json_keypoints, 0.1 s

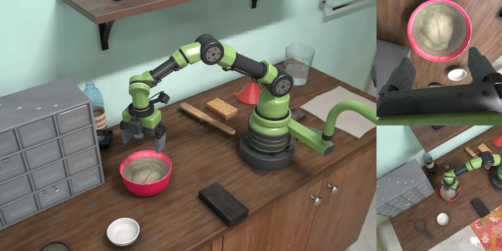R 396 -112 162, 0 0 -100, -50 86 0, 94. Camera 830 699 865, -48 -66 -58, -81 59 0
{"arm": {"points": [395.4, -111.8, 282.2, 424.6, -161.4, 162.5, 367.2, -62.9, 162.0]}}

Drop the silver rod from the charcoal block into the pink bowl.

{"arm": {"points": [395.6, -111.8, 283.7, 424.7, -161.4, 163.9, 367.0, -63.1, 163.4]}}
